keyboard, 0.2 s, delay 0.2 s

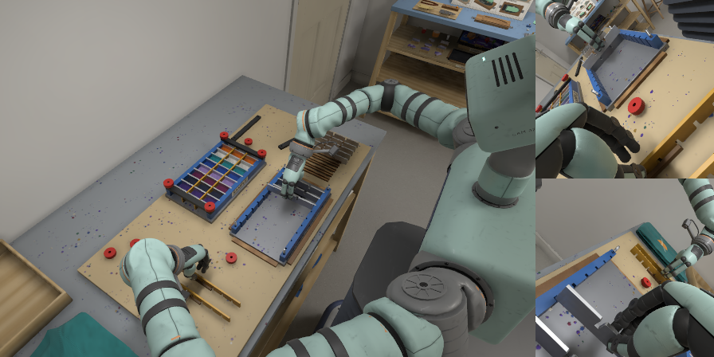R 98 708 598, -2 100 -5, -53 -6 -85, 0, tips 12 34 104, 20 46 105, 6 47 105. L -127 728 368, 0 100 0, -54 0 -84, 11, tips 12 -27 105, 20 -51 105, 6 -51 105. Base. Camera 784, 4 73 68, 100 -5 0

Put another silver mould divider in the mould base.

R> d1 f2 s1
